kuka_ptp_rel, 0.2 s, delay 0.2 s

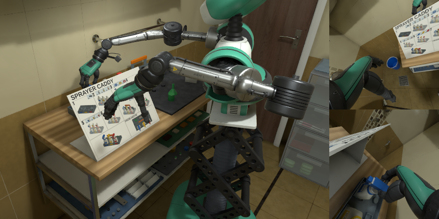R joints 97 5 -107 40 124 -46 -47, 668 35 184, 17 -4 -99, 37 93 3, 21, tips 15 26 124, 25 62 126, 6 63 125, -10 43 56, -22 41 51. L joints 75 132 -56 132 109 -59 6, 301 438 335, -1 0 -100, -100 0 1, 96, tips 15 12 123, 21 -106 124, 4 -106 125, -12 -107 122, -28 -104 102. Torso joints 294. Base. Camera 22 1106 797, 20 -83 -52, -96 -26 4

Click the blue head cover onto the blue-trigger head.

R: PTP_REL {A1 -0.90, A2 -0.53, A3 0.29, A4 -1.13, A5 -0.08, A6 0.09, A7 -0.74}
R: GRIP(5.1)
R: SET_thumb({thumb_x -0.1, thumb_y 3.6, thumb_z -2.2})
R: SET_index({index_x 0.3, index_y -1.8, index_z -0.9})
R: SET_middle({middle_x 0.0, middle_y -2.1, middle_z -0.2})
R: SET_ring({ring_x 0.1, ring_y -0.1, ring_z -1.1})
L: PTP_REL {A1 -0.16, A2 -0.22, A3 0.07, A4 -0.14, A5 -0.11, A6 0.00, A7 0.10}
